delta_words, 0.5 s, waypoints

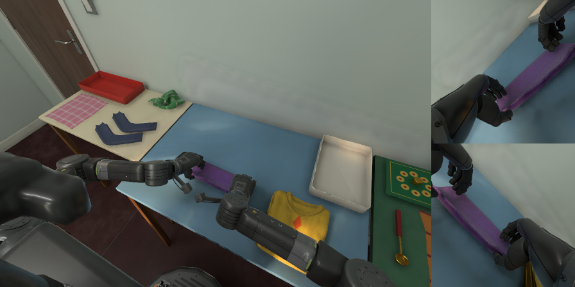R 50 683 370, 11 97 22, 28 -24 93, 37, tips 15 21 124, 21 73 125, 4 73 125, -13 73 121, -28 75 109. L -112 683 464, 10 97 22, -61 24 -76, 36, tips 16 -21 125, 21 -72 125, 4 -72 125, -12 -73 122, -27 -75 109. Base. Camera 725, -4 74 67, 100 5 0

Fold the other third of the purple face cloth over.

R right 5 up 65 away 11 tipnear 13 ccw 4 tipleft 6 open 1t500500500i500501501m500500500r500500500l500500500 L right 3 up 65 away 10 tipnear 13 tipleft 6 close 1t500500500i500499500m500499500r500500500l499500500 B500500500
